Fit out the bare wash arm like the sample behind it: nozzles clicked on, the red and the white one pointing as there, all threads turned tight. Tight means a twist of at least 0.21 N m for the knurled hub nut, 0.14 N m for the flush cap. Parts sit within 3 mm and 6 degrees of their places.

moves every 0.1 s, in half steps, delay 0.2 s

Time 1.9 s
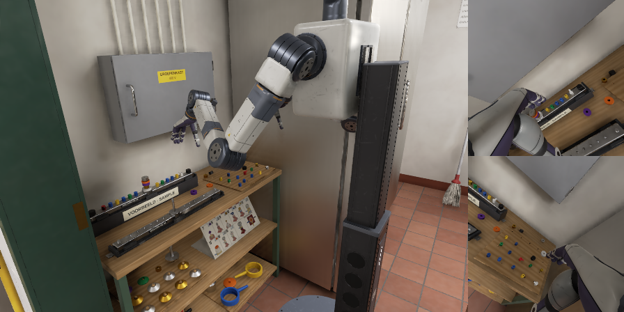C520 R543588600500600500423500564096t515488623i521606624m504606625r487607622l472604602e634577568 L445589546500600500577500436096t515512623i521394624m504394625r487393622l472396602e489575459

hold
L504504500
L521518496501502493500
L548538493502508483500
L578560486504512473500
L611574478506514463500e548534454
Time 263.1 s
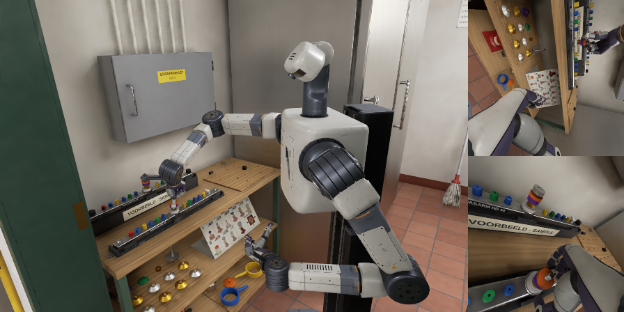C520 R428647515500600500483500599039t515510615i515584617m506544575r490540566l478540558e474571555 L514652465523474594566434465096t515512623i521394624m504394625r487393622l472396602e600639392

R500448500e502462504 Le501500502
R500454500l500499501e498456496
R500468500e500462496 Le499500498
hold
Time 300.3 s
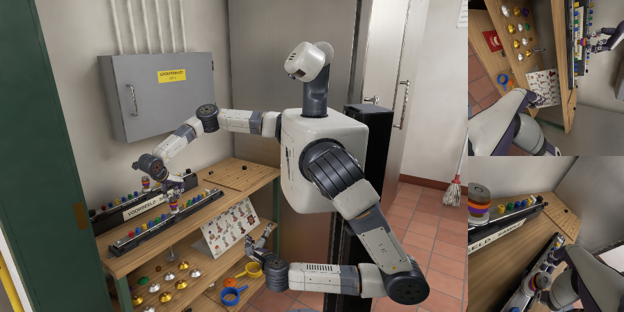C520 R427641515500600500528500596033t515523624i523571626m507570625r490541564l478538558e470561545 L514652465523474594566434465096t515512623i521394624m504394625r487393622l472396602e600639392

R500500500500386500500r500500501
R501500502500384500500r500499501
R503500501500386500500e555494579
R502500499499386498500e568508591
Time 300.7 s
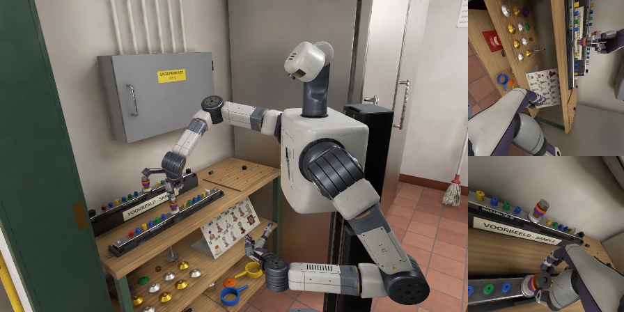C520 R427641515500600500448500586033t515523624i523571626m507570625r490541565l479539559e477555557 L514652465523474594566434465096t515512623i521394624m504394625r487393622l472396602e600639392

R500500500499386498500e575526592
R498498501498394501500
R499500503499430503500
R499500503499472503500
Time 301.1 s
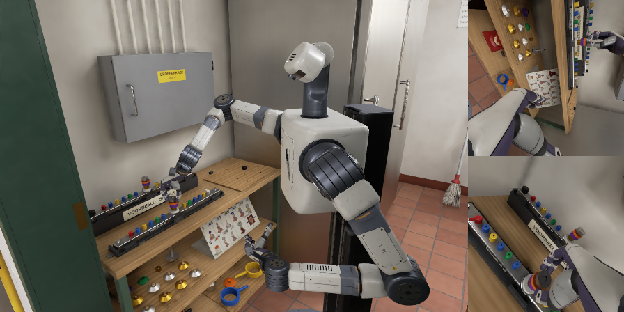C520 R427640514501600501403501522033t515523624i523571626m507570625r490540566l479539559e490558574 L514652465523475594566434466096t515512623i521394624m504394625r487393622l472396602e600639392

R497500499
hold
hold
hold
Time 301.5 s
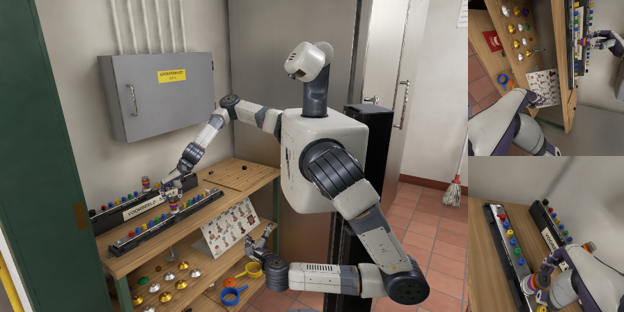C520 R427640514500600501400500510033t515523624i523571626m507570625r490540566l479539559e493558576 L514652465523474594566434465096t515512623i521394624m504394625r487393622l472396602e600640392

R499500503500502500500t500505500i500494500m500495500
R500500500500506500500
R500500500500516500500t500505500i500493500m500495500
R500500500500528500500t500499500i500498499m500495500
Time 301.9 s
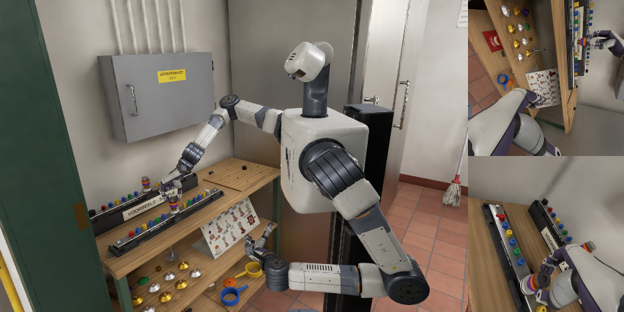C520 R427640515500600500401500512027t515525625i524567626m507567625r490540566l479539559e493558576 L514652465523474594566434465096t515512623i521394624m504394625r487393622l472396602e600640392

R500502500499560498500t501505499i500496499m500498499
R500502500499594498500t502512497i499493498m499496498r500500498l500500498
R500502500500612500500t502519495i499491498m499493497r500500497e432504425
R499500498503614501500t502519495i498491497r500500497l501500497
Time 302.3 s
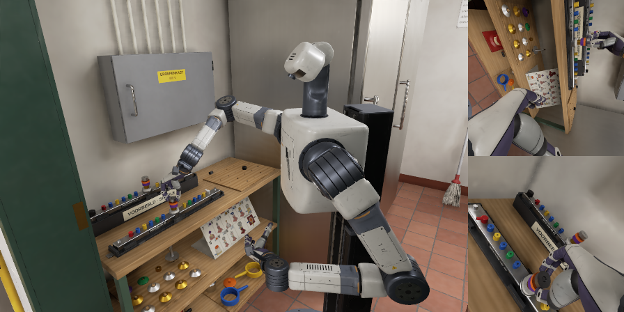C520 R427640515500600499413501550025t515525625i524565626m507566625r490540565l479539559e486559570 L514652465523475594566434466096t515512623i521394624m504394625r487393622l472396602e600640392

R500500500502614499500i498491497m500492497r500500497
R498500501502614499500r500500497l501500498
R498500501500614500500t504518495r500500497l500500498e463520438
R500500500500616500500t504519495r500500497l500500498e468508438 Le500498500
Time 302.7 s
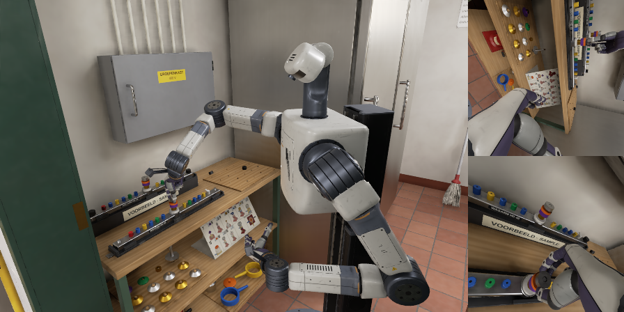C520 R427641515500600500476500597023t514526624i524564625m506565625r490540561l479539556e474563555 L514652465523474594566434465096t515512623i521394624m504394625r487393622l472396602e600640392

R500500500500616500500e472494442
R498500501500616500500r500501497l500501498
R498500501500614500500e486512469
R498500501500614500500e492510481
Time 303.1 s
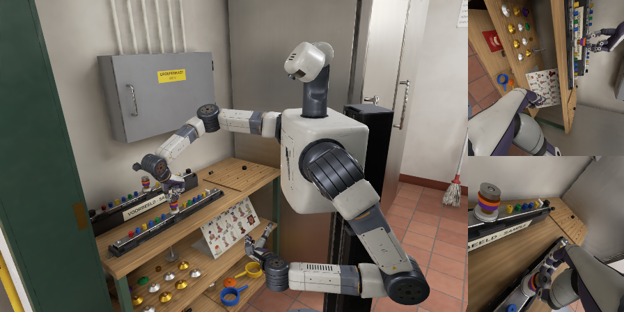C520 R427641514500600500555500584023t514526624i523565625m506565625r490540558l479540553e469564544 L514652465523474594566434465096t515512623i521394624m504394625r487393622l472396602e600640392

R498500501500614500500r500501499l500501499
R498500501500614500500
R499500503498616501500
R499500503499616503500r499501499l500501499
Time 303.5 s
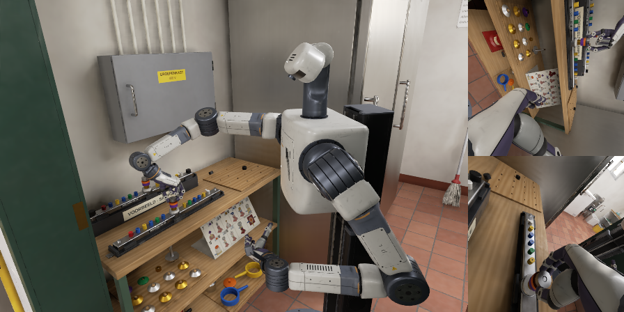C520 R427641514501600501598499518023t514527624i524565625m506565625r490541557l478541552e468568543 L514652465523474594566434465096t515512623i521394624m504394625r487393622l472396602e600640392

R499500503501616502500e533504568
R499500503500614500500
R499500503498614501500
R499500503499614503500
